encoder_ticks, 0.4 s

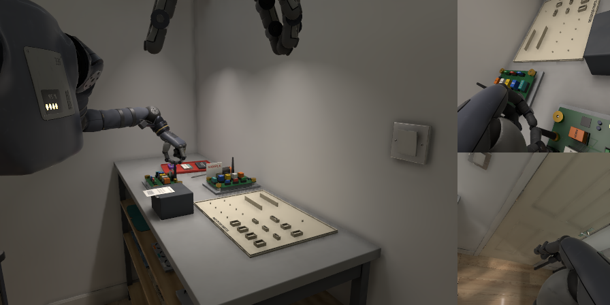R joints 118 73 -77 132 91 -95 58, 400 -271 453, 0 0 -100, 100 0 0, 96, tips 15 -12 123, 21 106 124, 4 106 125, -13 107 122, -28 104 102. L joints -43 47 57 83 92 -74 -64, 253 644 99, -1 0 -100, -94 33 1, 0, tips 20 -36 106, 19 -54 108, 6 -45 63, -11 -43 56, -22 -42 51. Torso joints 820. Base. Camera 390 -573 414, 6 97 -21, 100 -6 0
3393,2884,1171,3544,3085,967,2707,96,15,-12,123,21,106,124,4,106,125,-13,107,122,-28,104,102,1564,2588,2692,2995,3098,1211,1321,0,20,-36,106,19,-54,108,6,-45,63,-11,-43,56,-22,-42,51,820,0,0,2048

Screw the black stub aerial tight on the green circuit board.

3393,2881,1171,3544,3085,966,2708,96,15,-12,123,21,106,124,4,106,125,-13,107,122,-28,104,102,1701,2771,2482,2748,3214,943,789,0,19,-48,100,22,-40,99,6,-45,63,-11,-43,56,-21,-42,51,820,0,0,2048
